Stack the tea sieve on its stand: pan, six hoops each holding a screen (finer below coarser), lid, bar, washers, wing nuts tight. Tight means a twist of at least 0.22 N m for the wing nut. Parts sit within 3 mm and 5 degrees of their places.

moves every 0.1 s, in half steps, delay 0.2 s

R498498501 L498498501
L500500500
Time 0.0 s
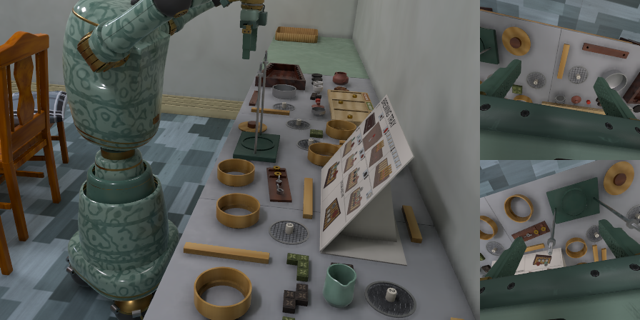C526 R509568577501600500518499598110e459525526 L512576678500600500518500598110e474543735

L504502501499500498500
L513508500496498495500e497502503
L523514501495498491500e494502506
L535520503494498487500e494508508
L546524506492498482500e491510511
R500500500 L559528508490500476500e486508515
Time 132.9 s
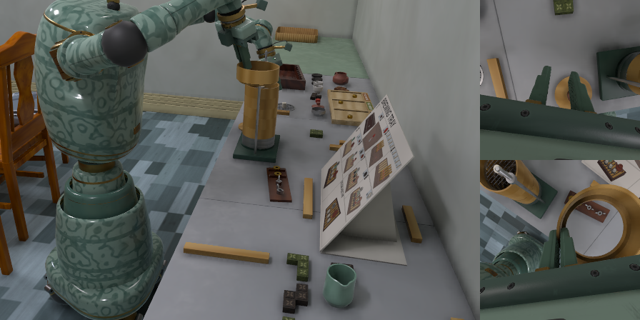C526 R507567539530592525563500422004e443543479 L539616641534592482452500412028e471554702

R506462609501486497500
R507468611502486499500
R507476613502486499500
R510490608501488497500
R511504599501490497500
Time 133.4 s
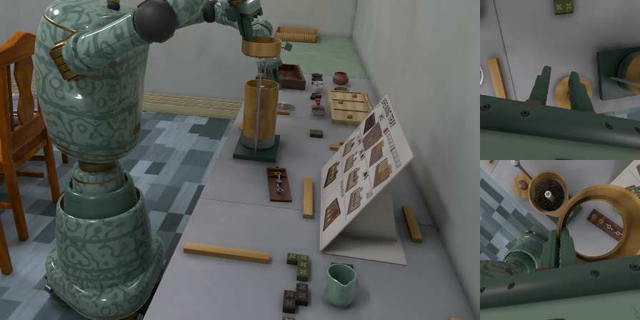C526 R508557569526592528573500431004e455534499 L539616641534592482452500412028e471554702

R510530581502492499500
R508558565500494500500
R505586542
R502600527
R500588513
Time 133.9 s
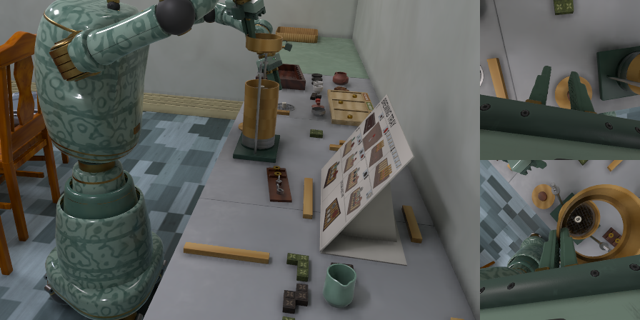C526 R511562593524592530578500438004e463535518 L539616641534592482452500412028e471554702

R499562504
R498530501
hold
R497500499
hold
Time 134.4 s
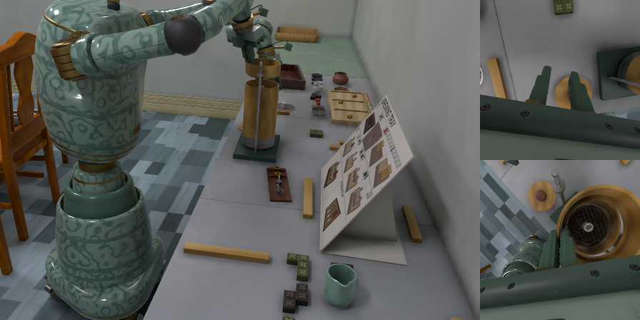C526 R511581597524592531579500438004e467546517 L539616641534592481452500412028e471554702

R500502500
R500514500
R501528502
R503532501
R500528500501500502500
R498522501
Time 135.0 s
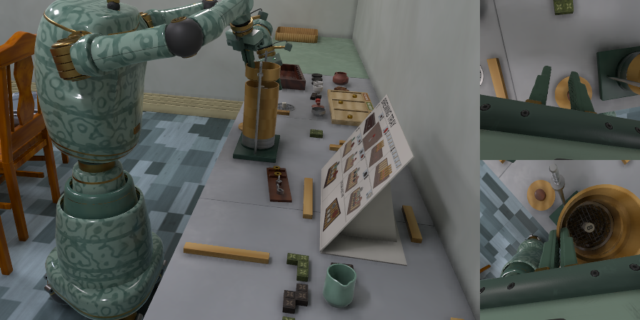C526 R512584597524592530578500438004e467548517 L539616641534592481452500412028e471554702

R498518501
R498510501
hold
hold
R500500500500500500500
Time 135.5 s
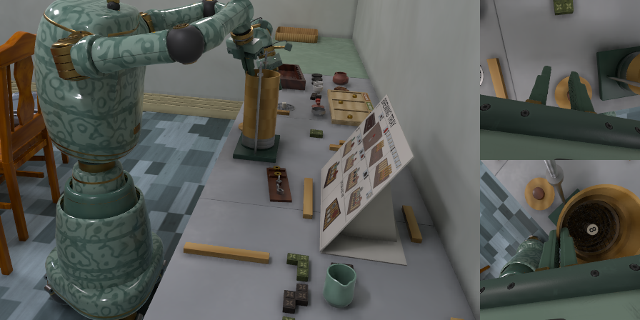C526 R512589597523592531578501438004e468551516 L539616641534592481452500412028e471554702

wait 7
R498498501500500500514 L501500504500500500508
L507502521
R500496500 L512506542
R500480500 L518510570498498501500
R497460499 L525512589
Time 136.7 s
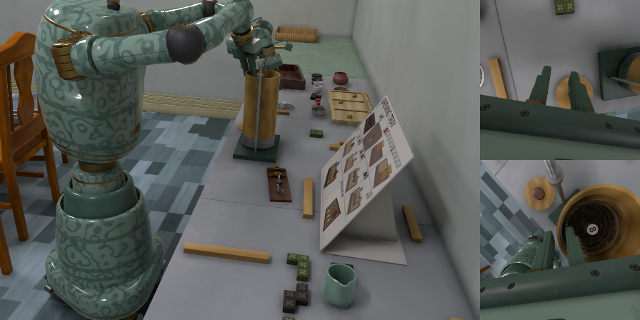C526 R512589597523592531578501438018e468551516 L540617643534592482452500412028e471554703

R494452496 L526516599500498500500
R491456486 L526518599500498500500
R480464458 L526520599500496500500
R467474431 L524522599
R464490409500502500500 L523526598500496500500
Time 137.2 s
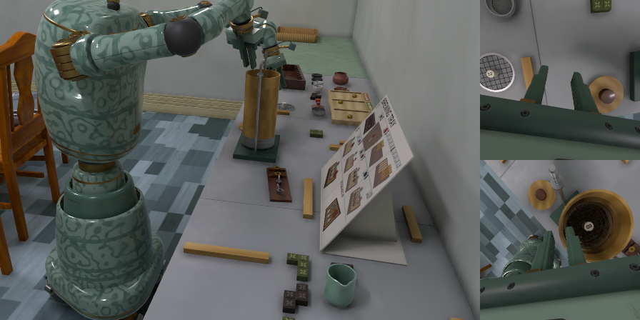C526 R511581596523592531578501438018e466546516 L546621665534592481453500412036e465559710

R469508399 L522534594
R482532399500504500500 L523544589
R495550401 L522550581501498497500
R509560405498504501500 L518544561
R517564410498504501500 L513532540500498500500
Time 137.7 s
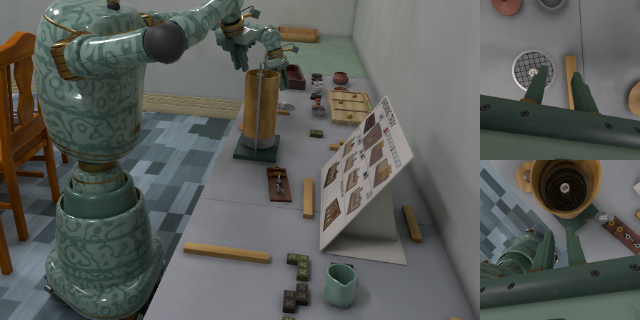C526 R504580573525592531577500437018e458547495 L552629691534592482455499411036e463565712

R523568417500504500500 L506516519
R530568417500504500500
R534568417500504500500
R537566421500504500500
R543564425500504500500
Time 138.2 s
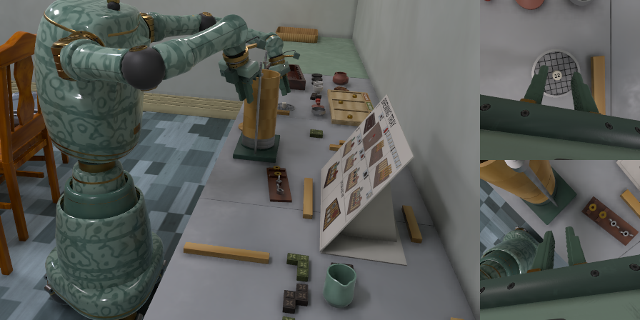C526 R510598550526592530575500434018e449559480 L555637701534592483456499410036e466569710

R542562429497504499500
R534550443
R522532459499502498500
R512516479
hold
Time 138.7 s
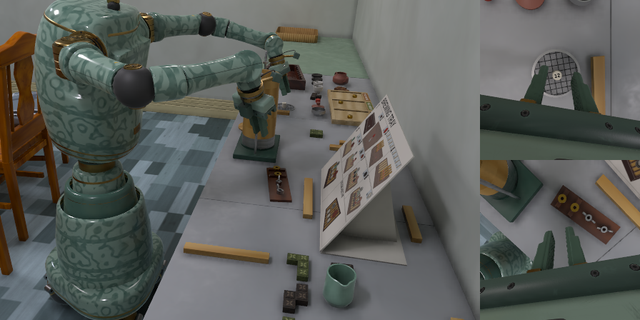C526 R520614531526592528573500432018e445567476 L555637701535592483456500410036e466569710

hold
R498498501
L500502500
L498516501
L496532501
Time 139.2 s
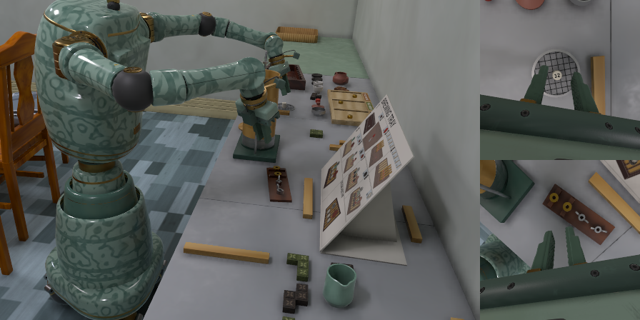C526 R522616528527592528573500431018e445568476 L555637701535592483456500410036e466569710

L497546503e504512492
L499550503e507516489
L500540500
L499530498
L500514500
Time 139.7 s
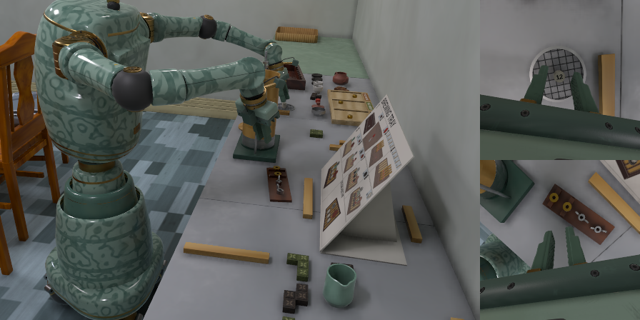C526 R522616528527592528573500431018e445568476 L555646701535592483456500410036e467572709

hold
L498498501499500498500
L498498501499500498464
hold
hold
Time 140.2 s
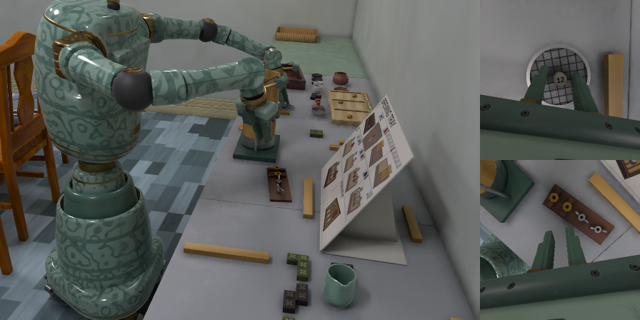C526 R522616528527592528573500431018e445568476 L555650701535592483456500410036e467575708

hold
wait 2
L500480500
L497462499
L491456492
L484458484
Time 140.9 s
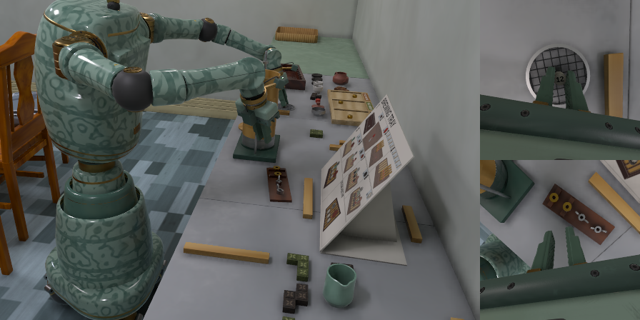C526 R522616528527592528573500431018e445568476 L555649701535592483456500410017e467574708

L472450465
L457438447501500502500
L447432435
L444432432
L444434430500498500500
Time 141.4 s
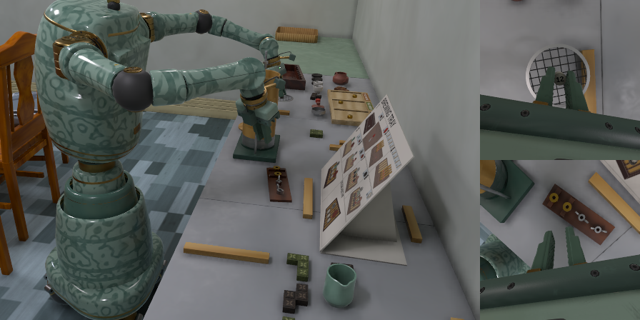C526 R522616528527592528573500431018e445568476 L549636694536592483456500410017e461566715

L444434430
L443434428
L443436428
L445436427501500502500
L446436425
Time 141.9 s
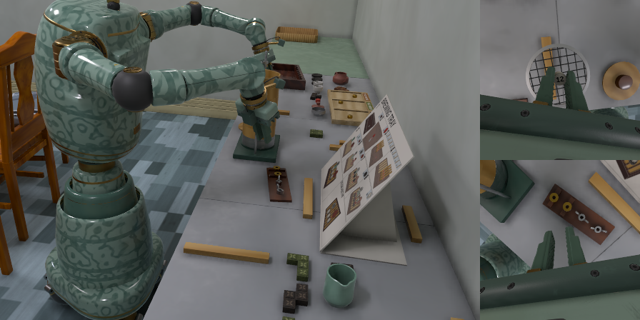C526 R522616528527592528573500431018e445568476 L535618675536592483457500410017e453560720

Re500502500 L447436422e509466489
L447438422501498502500
L449438422
L451440421
L453442419
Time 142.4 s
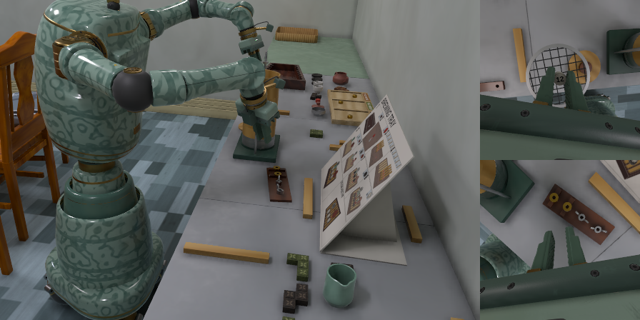C526 R522616528527592528573500431018e445568476 L522602656536592484458501409017e454553718

L454444416500498500500
L457444413
L461446412e531444441
L464450409
L471454404
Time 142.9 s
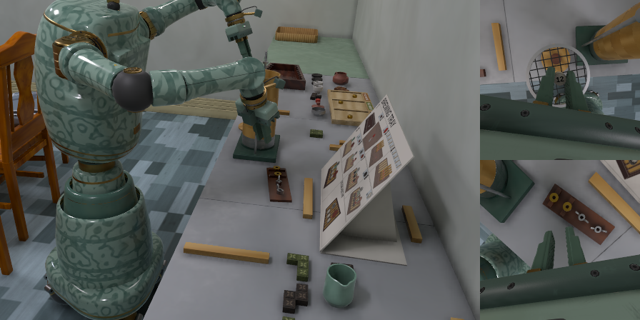C526 R522616528527592528573500431018e445568476 L510586634536592485459501409017e462542708

L480460401500498500500
L491466400
L506476403
L526488412497500499500
L548506428
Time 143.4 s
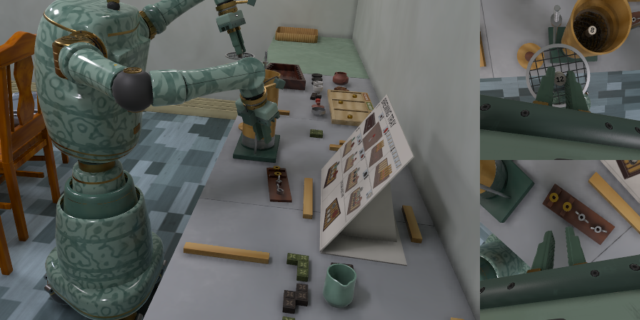C526 R522616528527592528573500431018e445568476 L504575608535592485460501408017e471529687

L561520442
L558522460
L546518474
L525510488
L510502497
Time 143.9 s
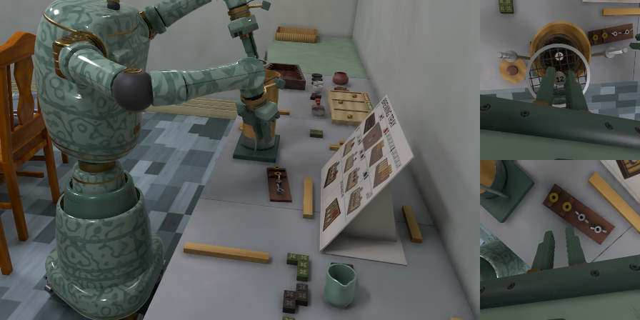C526 R522616528527592528573500431018e445568476 L515577590535592485460500408017e478529668

hold
hold
hold
hold
L510510499
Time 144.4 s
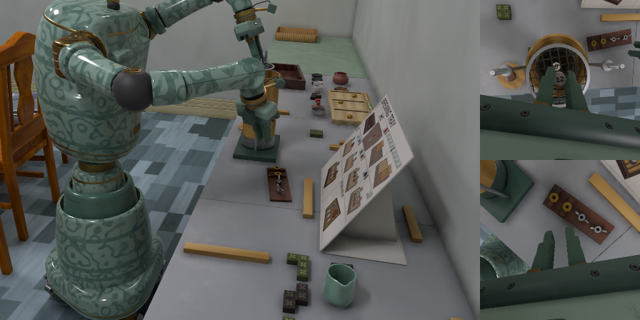C526 R522616528527592528573500431018e445568476 L519578588536592484460500408017e479531666

L522522497
L520528496499500498500
L510526497
L500530500
L498534501
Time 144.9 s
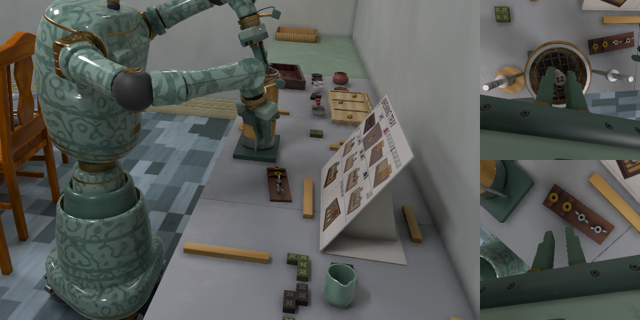C526 R522616528527592528573500431018e445568476 L523583588536592484460500408017e480533665

L498534501
L498528501
L499514503
hold
hold
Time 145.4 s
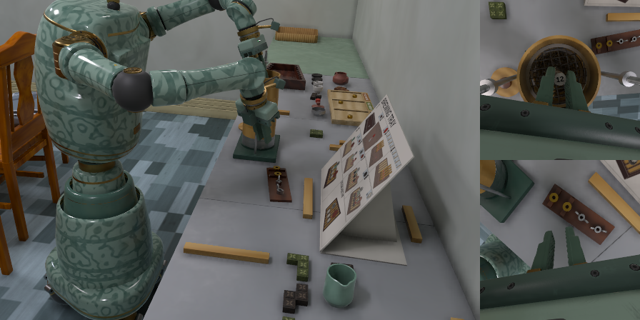C526 R522616528527592528573500431018e445568476 L522591588536592484460500408017e482538666

hold
L498502501500500500511
hold
hold
hold
L498484501
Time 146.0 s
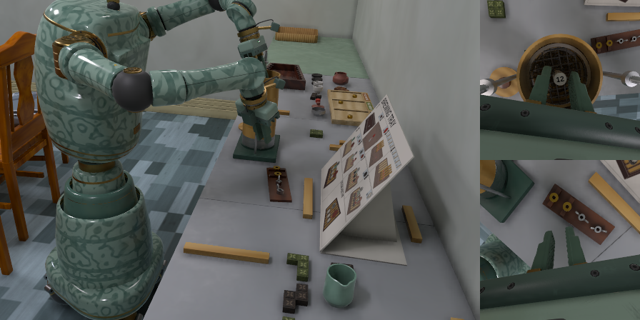C526 R522616528527592528573500431018e445568476 L522591588536592483460499408028e482538666

L498464501
L496452501
L493452504500504500500
L480458521500510500500
L460466545500518500500
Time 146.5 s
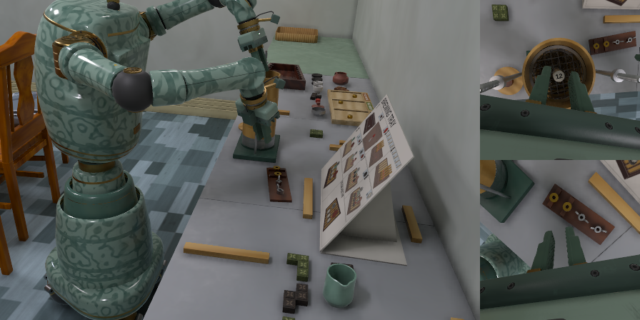C526 R522616528527592528573500431018e445568476 L522584588536592484460499408028e481535666

L446478566501524502500
L442494580501530502500
L449516582501536502532
L463536579501538502500
L481554571501538502500
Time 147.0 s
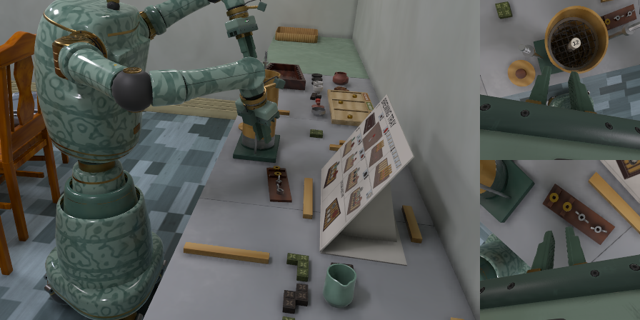C526 R522616528527592529573500431018e445568476 L511579603533592476442500418028e475533682

L496568560501538502500
L505576549501538502500e482548548
L509580541501538502500
L514580537501538502500
L517582534500538500500
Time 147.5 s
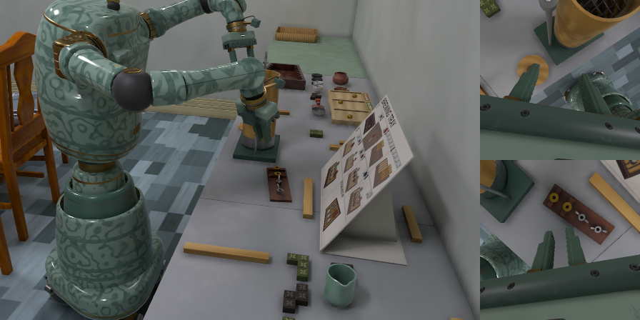C526 R522616528527592528573500431018e445568476 L508595619522592467418500443060e469546702

L519586534500538500500
L521590533500536500500
L525592532500536500500
L525594532500534500500
L522582529500526500500e508530493
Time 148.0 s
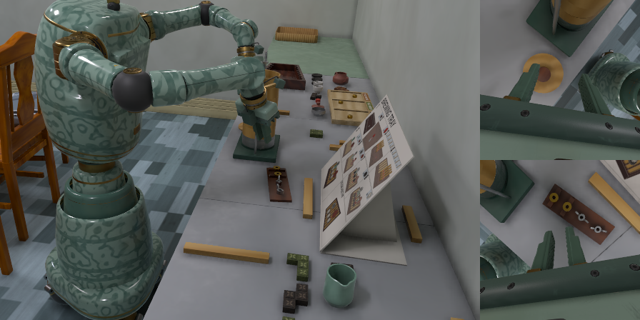C526 R522616528527592528573500431018e445569476 L513618628510592462403499474060e467558708

L516562522499518498500
L509536514501510497500
L504516507
L501502502
L498498501500500500500
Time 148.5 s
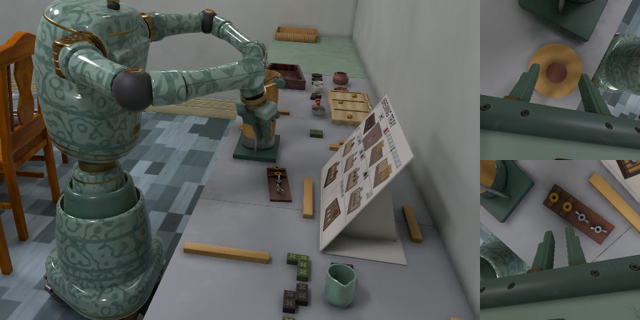C526 R522616528527592528573500431018e445568476 L518635634503592461400500492060e469566707

hold
hold
L501514497
L503530497
L501544497
L499548498
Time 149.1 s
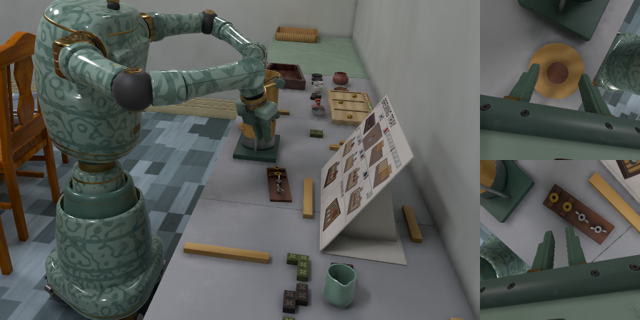C526 R522616528527592528573500431018e445568476 L518637634503592461400500492060e469566706

L497542499
L500528500
L500514500
hold
hold
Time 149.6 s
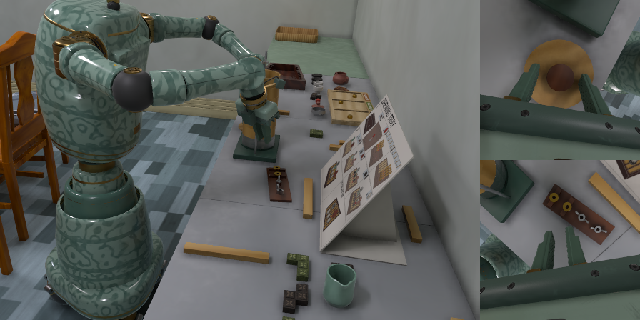C526 R522616528527592528573500431018e445568476 L518648633503592461400500492060e471571704

L498498501500500500460
L498498501500500500460
L498498501500500500460
L500500500500500500462
hold
hold
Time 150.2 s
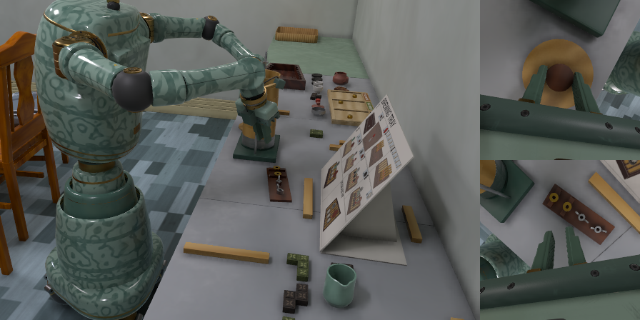C526 R522616528527592528573500431018e445568476 L518648634503592461400500492038e471572704

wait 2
L498478501
L498454501
L496424499
L489406497
L480396492e487450513
L472396490
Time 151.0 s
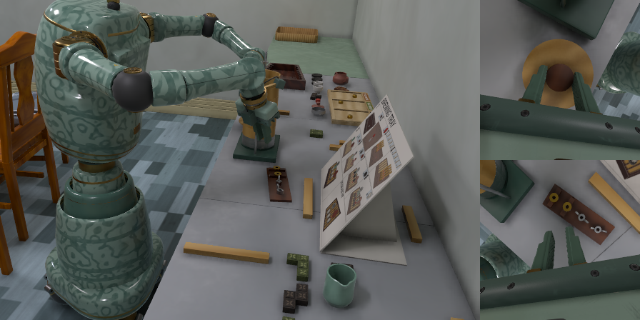C526 R522616528527592528573500431018e445568476 L518639634503592461400500492038e470568706

L462398485500502500500
L452402482500504500500
L447406479500508500500
L445406474501512502500
L447408467501516502500
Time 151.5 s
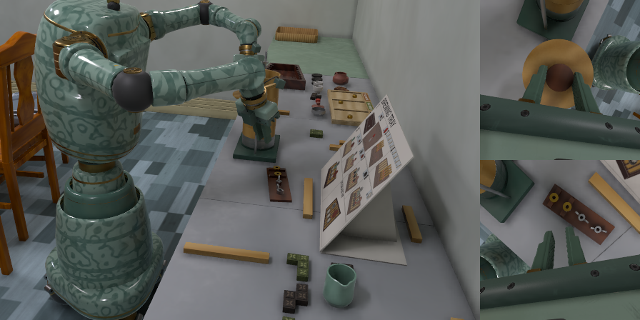C526 R522616528527592528573500431018e445568476 L510613630503592461400501493038e466557709

L452408461500518500500
L461410452500518500500e512448467
L473414442501518502500
L489422428501514502500
L507432418500510500500
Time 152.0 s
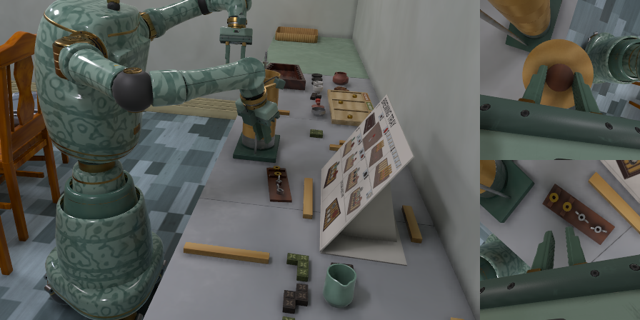C526 R522616528527592528573500431018e445569476 L498589621498592461400501507038e466546706

L525448416
L542466417
L559488424497500499500
L569508433
L562516450
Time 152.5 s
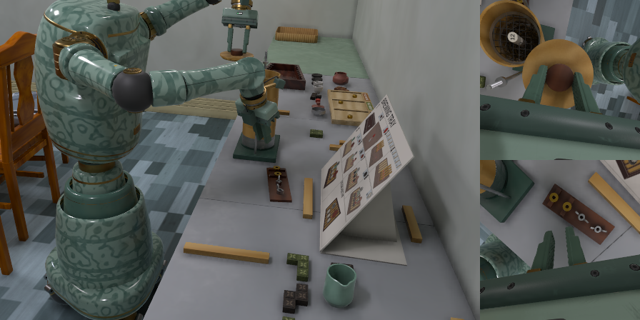C526 R522616528527592528573500431018e445569476 L502573600494592462401499515038e475535685

L544514467
L524506484
hold
hold
L499500503
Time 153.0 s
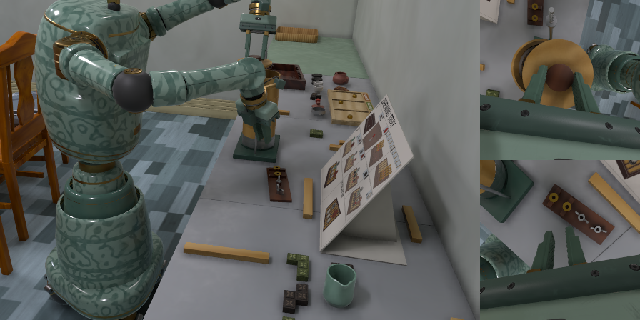C526 R522616528527592528573500431018e445569476 L515575588494592462401500515038e481536670

hold
hold
L514508498
L530518495
L532524494
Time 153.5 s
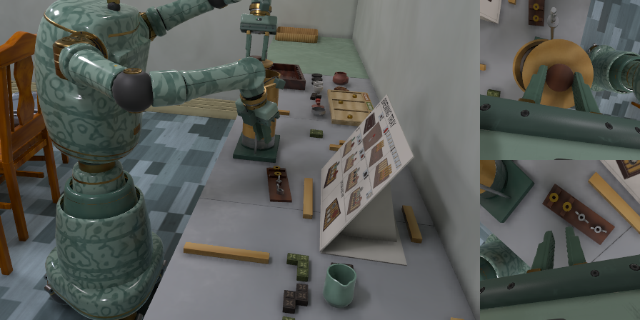C526 R522616528527592528573500431018e445569476 L515576589494592461401500515038e481536670

L524524496
L512524498
L502520499
L498512501
hold
